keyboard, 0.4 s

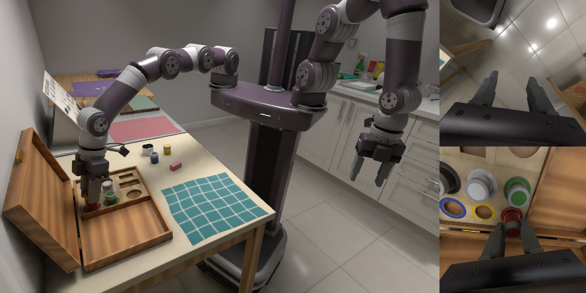R -351 471 545, -15 97 -18, 79 0 -61, 31. L 428 363 543, 0 100 1, 94 0 -34, 54. Base. Camera 532, 3 47 88, 100 -6 0

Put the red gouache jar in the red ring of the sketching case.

R> a1 f4 s1 x5
